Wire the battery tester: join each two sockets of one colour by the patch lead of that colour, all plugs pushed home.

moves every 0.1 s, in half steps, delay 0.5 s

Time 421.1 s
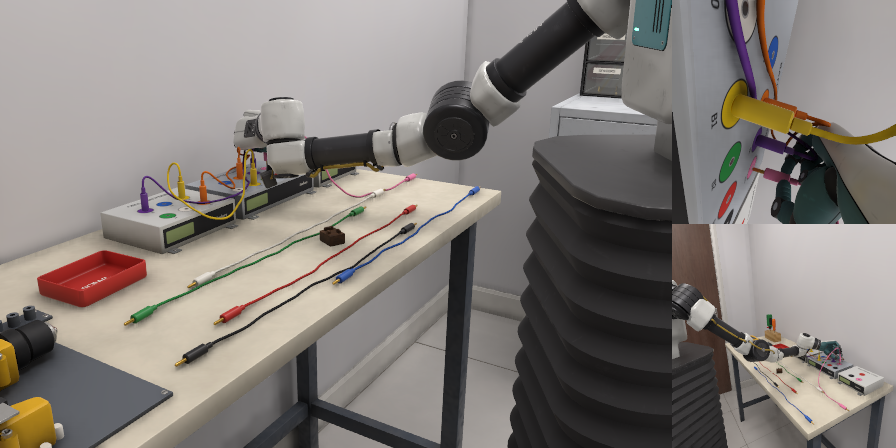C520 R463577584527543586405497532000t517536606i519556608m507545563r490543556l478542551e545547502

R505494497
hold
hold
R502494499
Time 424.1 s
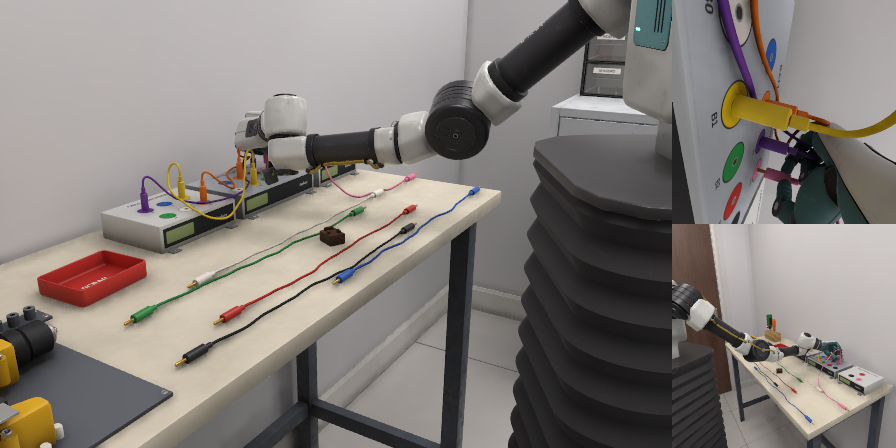C520 R464579584525549583405497531000t516537606i518557609m507545563r490543556l478542551e546547503

hold
R502502499t506525482i506476480r500500501
R502500499t504515491i503486490m500499505r500499502l500500502
R502498499t502501498i500499497m499498508r500498505l501498504
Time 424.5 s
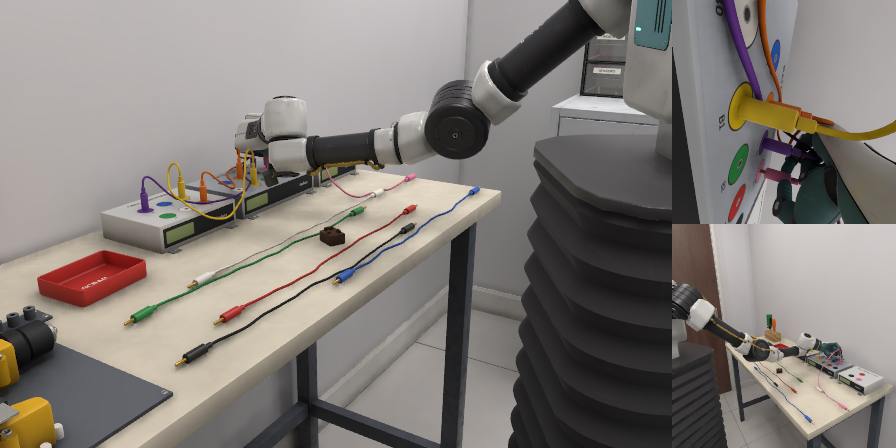C520 R464580584525549583405497531000t516537606i518557609m507545563r490543556l478542551e546547503

R502496499t501496500i499504499m499500506r500498508l501497507
R502488501t502496500i499505499m500500505r500499507
R502480501t501496501i499504500m500500504l500499504
R501474502t501498501i500502500m500500503r500500502
R501474502t500500501i500500501m500500502
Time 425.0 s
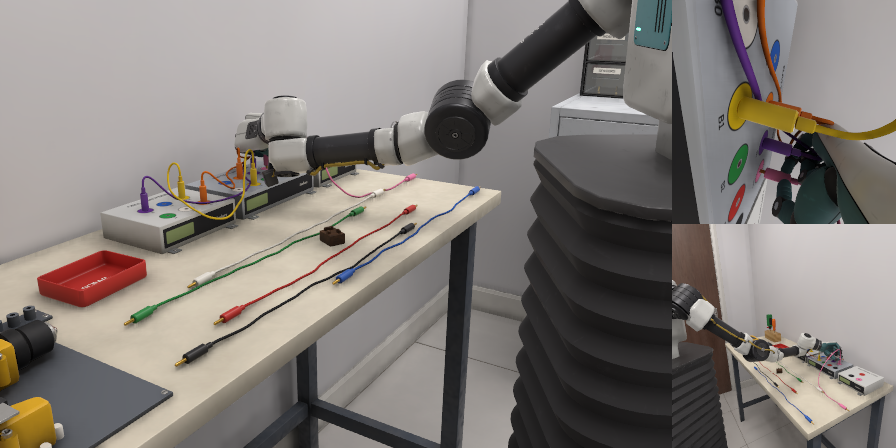C520 R464580584525549583405497531000t516537606i519557609m507544566r490542558l478542552e546547503

R502480501t500501500i500499500
hold
hold
hold
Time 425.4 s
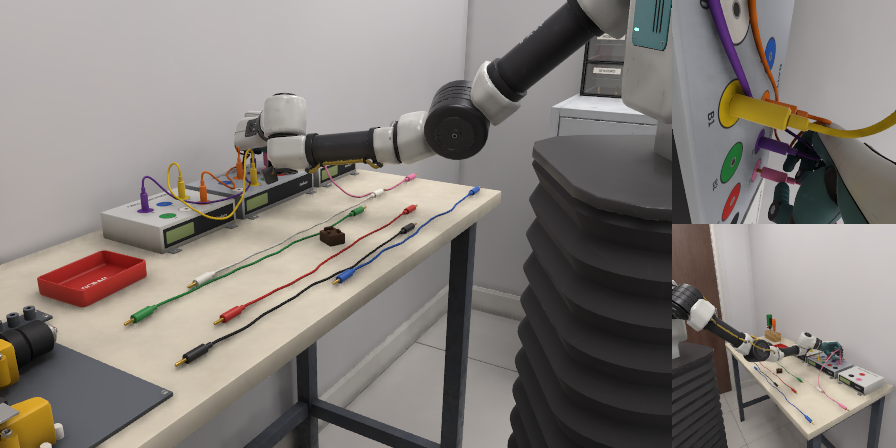C520 R463578584525549583405497531006t518532606i518562608m506543573r490540565l479539559e546547503

hold
R502494499t500504500i501495500
hold
Ri501495500
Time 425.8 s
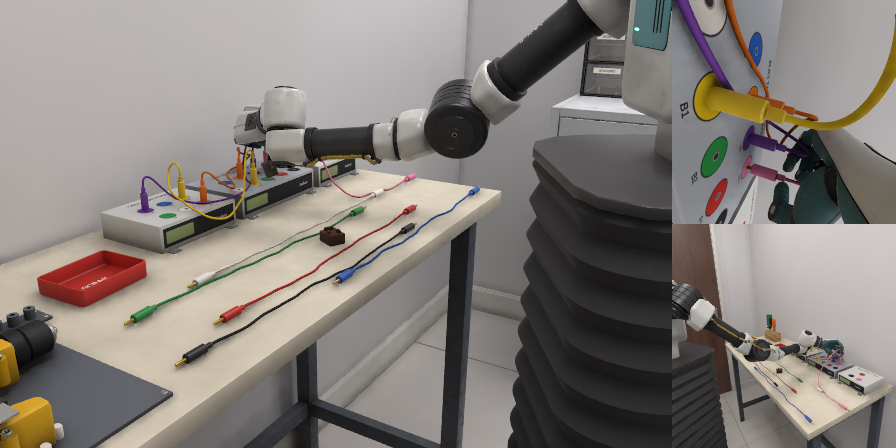C520 R463576585525549583405497531005t518533606i518562608m506543574r490540566l478539559e546547504

Rt500497500i500495500
R503496497i500495500
R503500497t500498500i500499500
R503506495t500503499i500499499m500500499r500500499
R503512495t500507497i501496497m500500497r500500497l501501498
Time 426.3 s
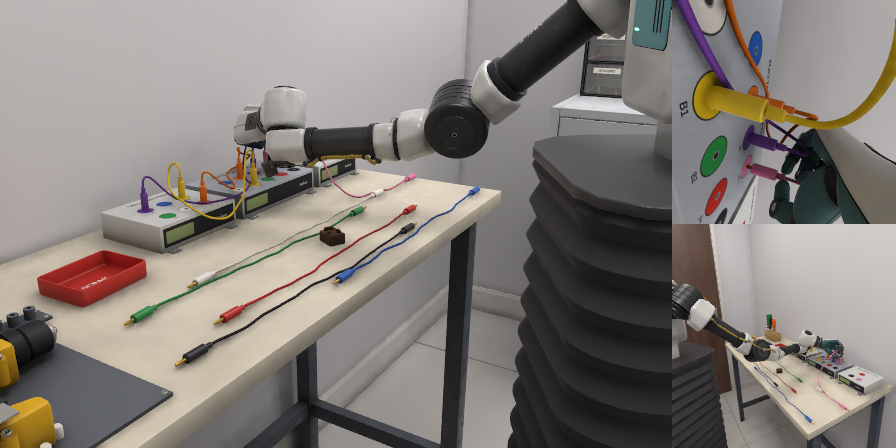C520 R463576585525549583405497531000t518536607i519557608m506543574r490540566l478539559e546547504

R505514495t500508497i501494497
R505518495499502498500m500500497r500500497l501501497
R507524498m500500497r500500497
R507526498497500497500m500500497r500500497l500500498
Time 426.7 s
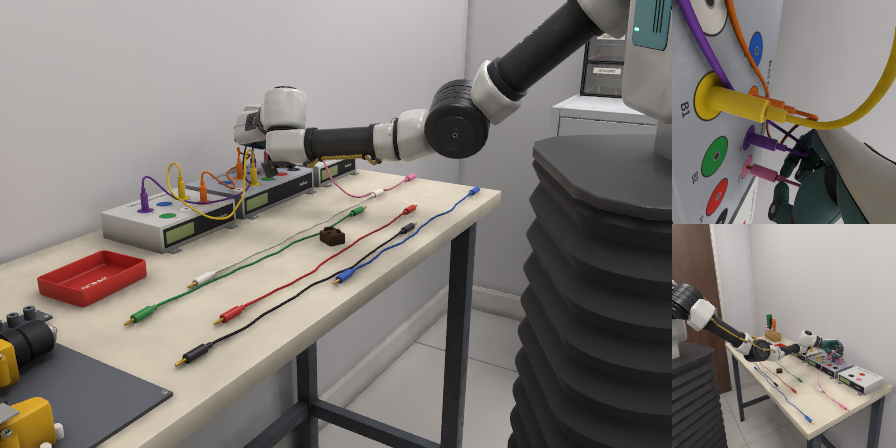C520 R463576585525549583405497531001t518533607i519554608m506543574r490540566l478539559e546547504

R509532496m500500497r500500497l500500498
R507530496497500497500i501493497m500500497r500500497l500500498
R509530496
R507526496m500500497r500501498l500501498
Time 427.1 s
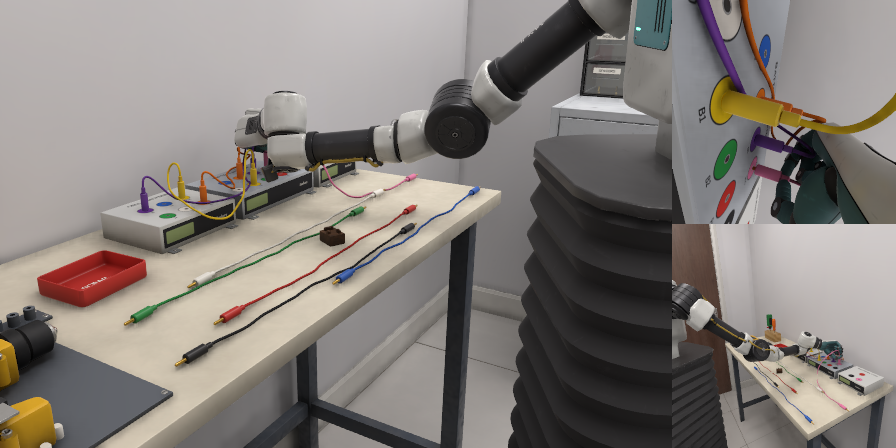C520 R464577584526549583405497531000t517536606i519554608m507543571r490540562l479540557e546547503

R507508498501500498500
R504494499502500499500
R504492499t505506498m500501498r499501499l500501498
hold
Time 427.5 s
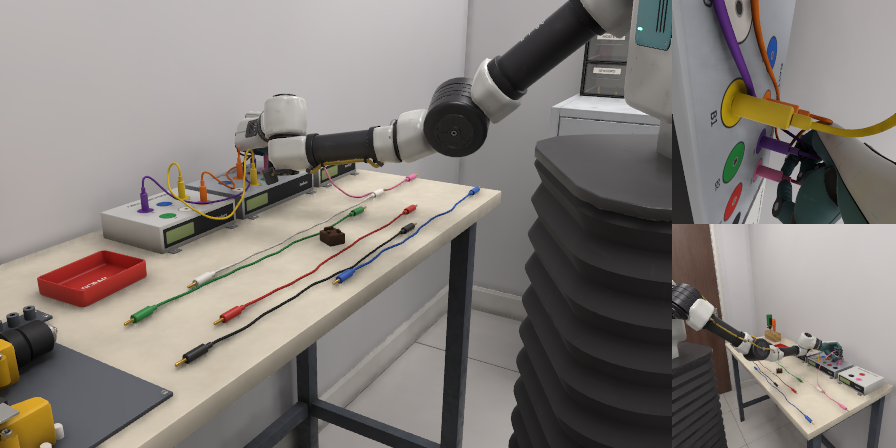C520 R464579584525550583405497531000t515536606i519555608m507544567r490540559l479540554e545546503

hold
Rr500501499
Rt503503498i501497497m500500502r500500501l500499501
Rt503498501i500504499m500499507r500499506l501498506
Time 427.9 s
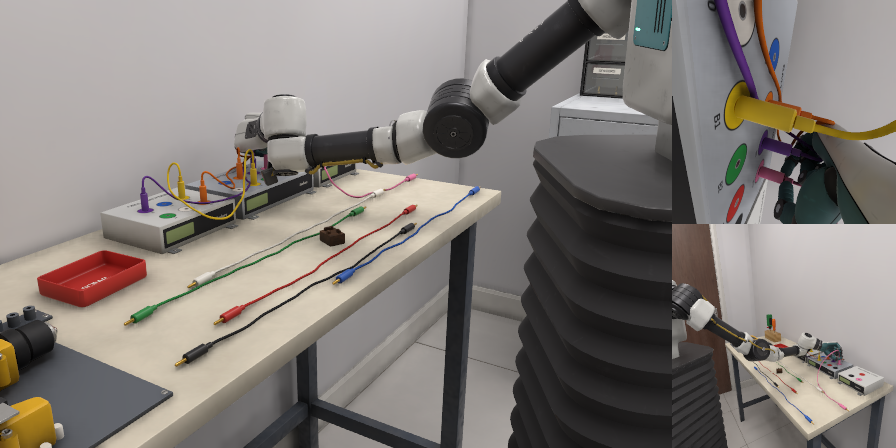C520 R463580584526550583405498531000t514536606i519555608m507544564r490541557l479541552e545547503

Rt503494501i499509499m500498508r500499505l501498505
Ri499509500m499500506l500499503
Rt501495500m499500505r500498504l500500502
Rt500499500
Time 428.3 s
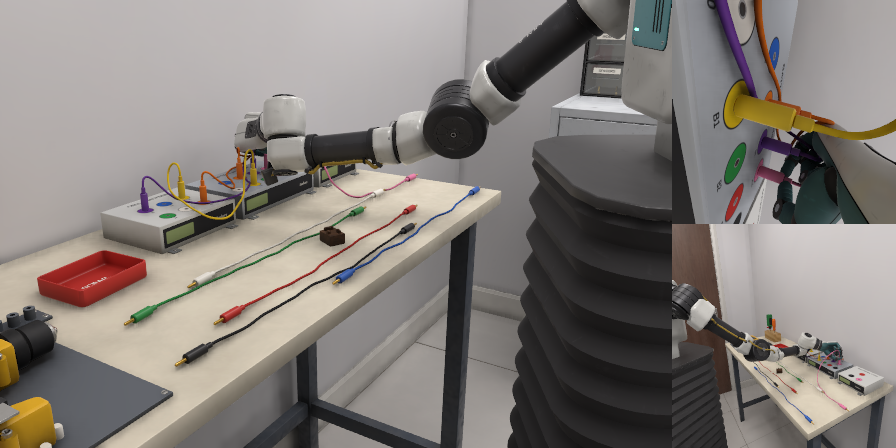C520 R464579584526549583405498531000t515535606i519555609m507545563r490542556l478542551e545547503

Rm500500502r500499503
Rl500500502
Rr500501501
R503492497i500499500
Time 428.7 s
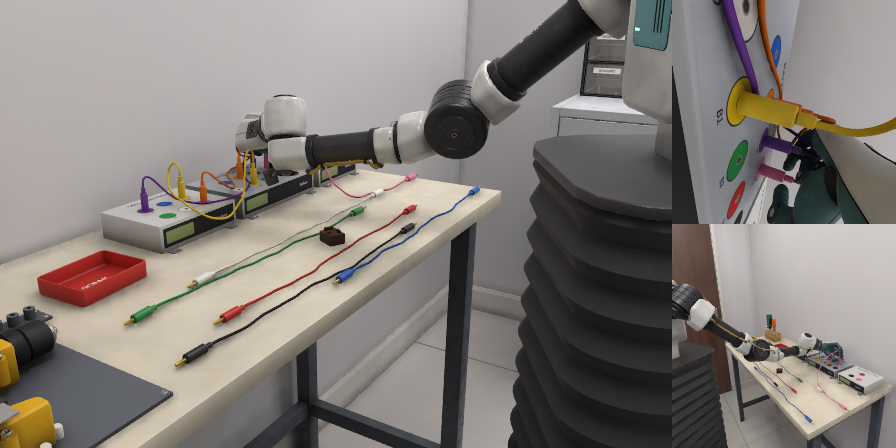C520 R464580584526549583405498531009t518530607i518564608m506543571r490541562l478539556e546547503

R503482490l501500501
R508468484499500502500
R526454480495502503500
R550450482489504503500
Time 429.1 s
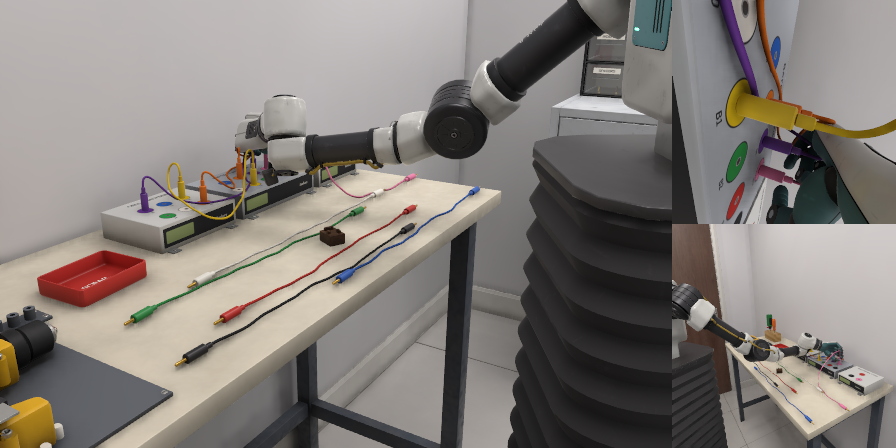C520 R464579584526549583405498531010t518529607i518565608m506543574r490539565l478539558e545547503

R577454491484504504500
R597464501484504506500
R603480509484504506500
R598494512482504504500
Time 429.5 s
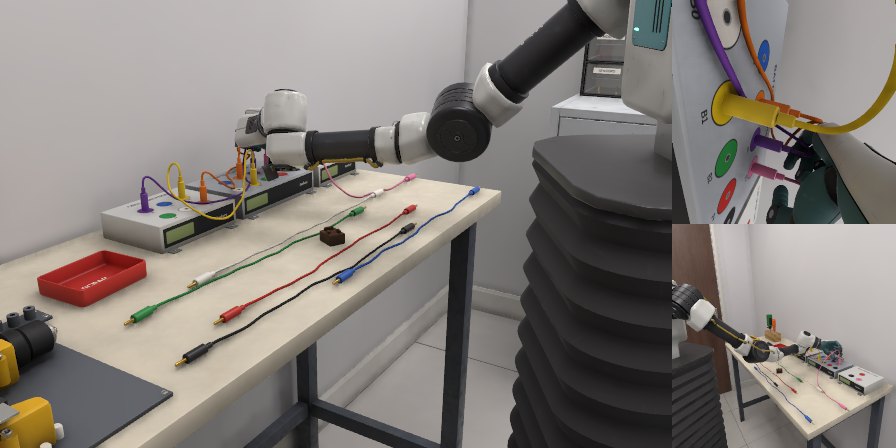C520 R464576582526550583405497531010t518529607i518565608m506543574r490540566l479539559e547548503

R582508511482504504500
R563516511484504504500
R542522507484504504500
R524522504484504504500
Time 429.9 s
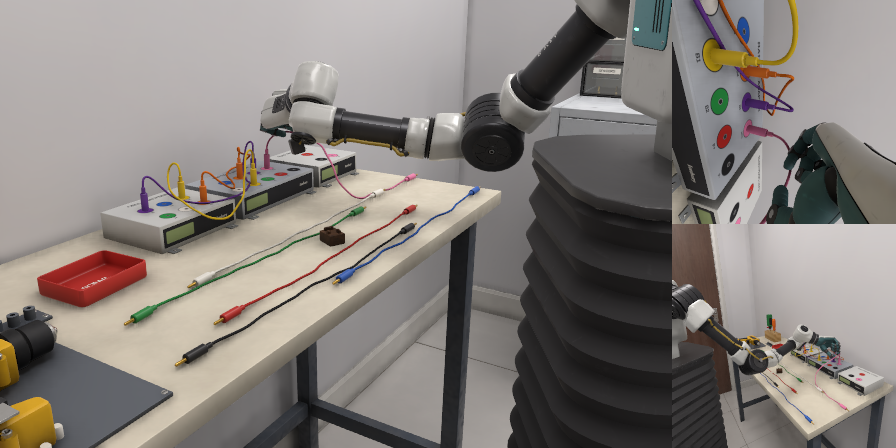C520 R479569581525558577406497533010t518529607i518565608m506543574r490540566l479539559e561554509

R510514501489504503500
hold
hold
hold
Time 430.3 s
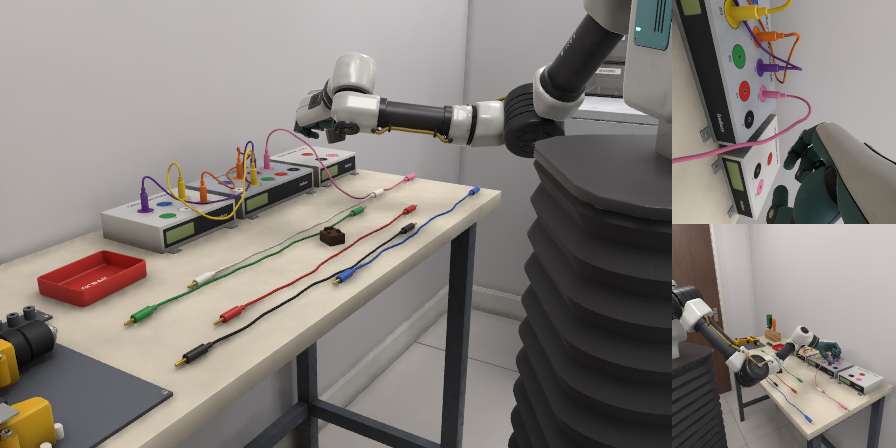C520 R494572583525567570407498536010t518529607i518565608m506543574r490540566l479539559e580551522

hold
hold
hold
hold
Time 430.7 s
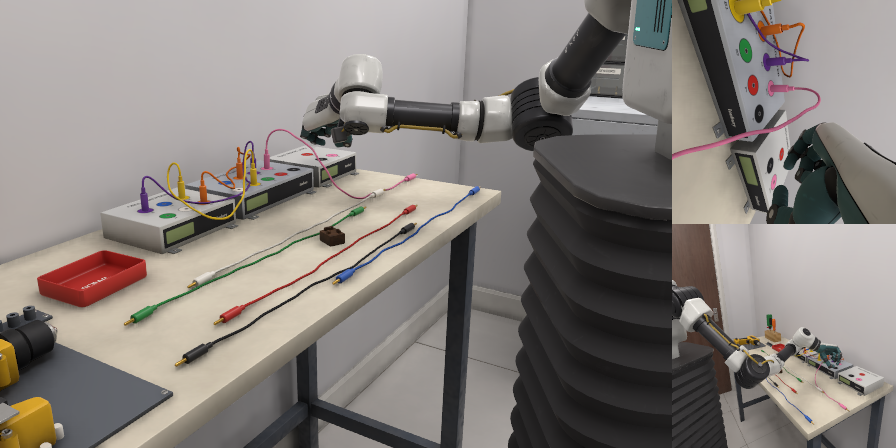C520 R496575584525572565407499538010t518529607i518565608m506543574r490540566l479539559e584549525

hold
B500500495
B500500481
R500498500 B499500463
B499500450
R502496499 B499499447
B499499456
B499500472
hold
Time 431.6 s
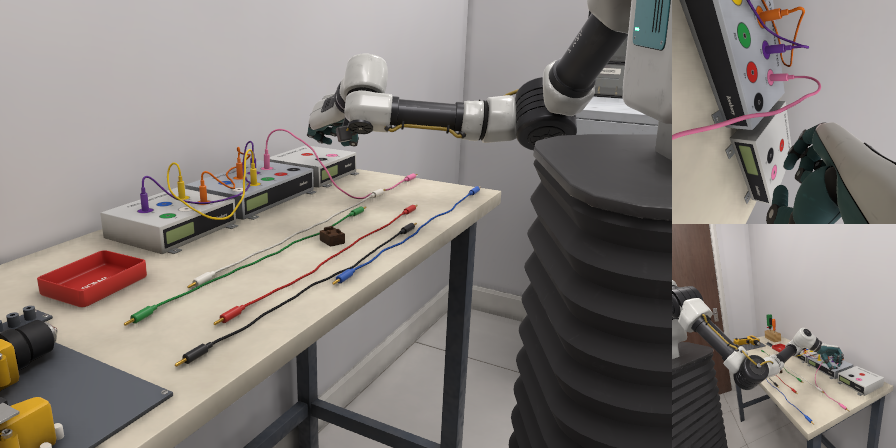C520 R502575587528572564409499541010t518529607i518565608m506543574r490540566l479539559e586549525

hold
hold
hold
hold
